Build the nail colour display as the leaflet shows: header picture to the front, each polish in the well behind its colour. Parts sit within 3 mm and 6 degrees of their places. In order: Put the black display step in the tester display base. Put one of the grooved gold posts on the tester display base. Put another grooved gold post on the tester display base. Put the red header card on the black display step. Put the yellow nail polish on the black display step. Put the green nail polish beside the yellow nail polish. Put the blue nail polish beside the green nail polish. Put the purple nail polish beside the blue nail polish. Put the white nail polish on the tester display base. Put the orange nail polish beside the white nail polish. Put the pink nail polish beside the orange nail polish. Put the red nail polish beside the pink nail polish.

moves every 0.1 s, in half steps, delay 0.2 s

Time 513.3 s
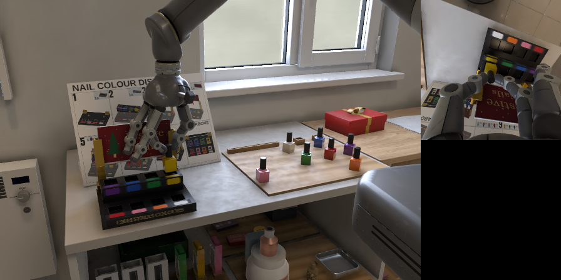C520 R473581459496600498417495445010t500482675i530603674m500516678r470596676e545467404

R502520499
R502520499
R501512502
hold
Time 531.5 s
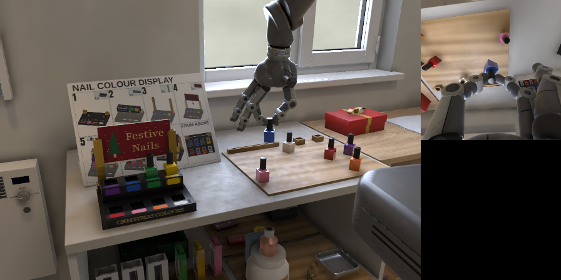C520 R537573489495599514403499475010t500484675i530595676m500517678r470596676e575450402

R407480446498480501500
R408480450500480500500
R406480451500480500500
R406482454498482501500
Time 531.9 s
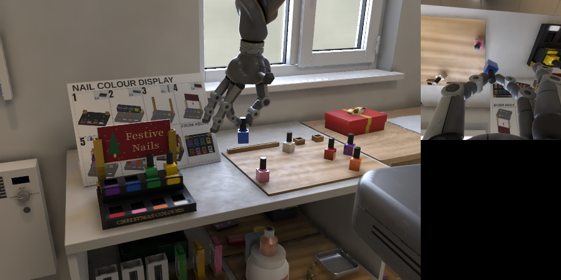C520 R517568476493599512408498461010t500484675i530595676m500517678r470595676e569448397

R404482458498480501500
R402480459498480501500
R401480460498480501500e458512493
R402480462498480501500
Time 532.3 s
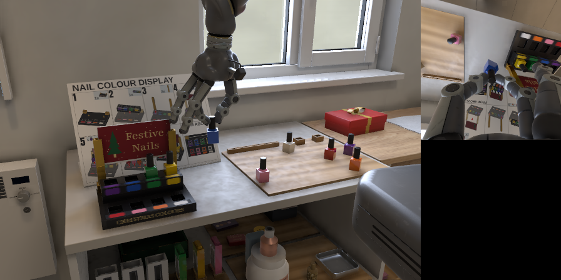C520 R495564466491599511415498447010t500484675i530595676m500517678r470595676e562450396

R401482465498482501500
R399482469501484502500
R400490470501486502500
R402502469500488503500
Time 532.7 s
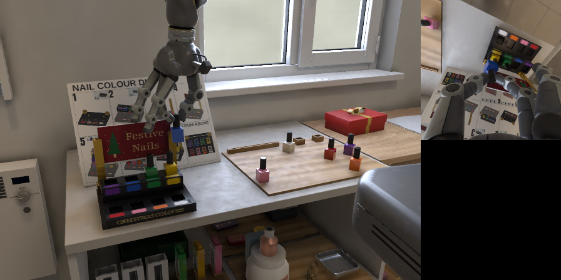C520 R473560458489599508424497435010t500484675i530595676m500517678r470595676e551455395

R417530476500492500500
R436556482500494500500
R459574487
R481578494
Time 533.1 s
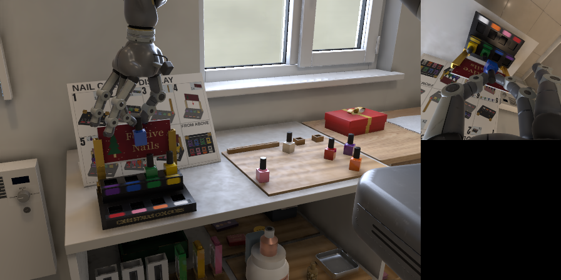C520 R453563451489599507429497430010t500484675i530595676m500517678r470595676e539465397

R494564499
R501544502
R503522500
R503506500501500502500
